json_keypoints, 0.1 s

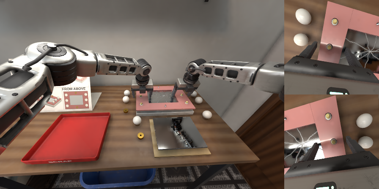R 636 -187 829, 29 5 -96, 15 -99 0, 90. L 599 56 828, 30 4 -95, 14 -99 0, 90. Base. Head 6 36. Camera 127 9 1176, 81 8 -58, 10 -100 0
{"right": {"points": [600.4, -192.8, 943.4, 627.3, -132.6, 829.0, 643.7, -241.4, 828.5]}, "left": {"points": [563.6, 51.0, 943.0, 607.2, 1.6, 828.5, 591.4, 110.7, 828.5]}, "base": [0.0, 0.0, 0.000], "head": [0.100, 0.620]}

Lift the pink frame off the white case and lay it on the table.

{"right": {"points": [600.4, -192.8, 943.3, 629.3, -145.9, 828.9, 641.6, -228.1, 828.5]}, "left": {"points": [563.5, 51.0, 943.2, 605.0, 15.0, 828.7, 593.2, 97.4, 828.7]}}
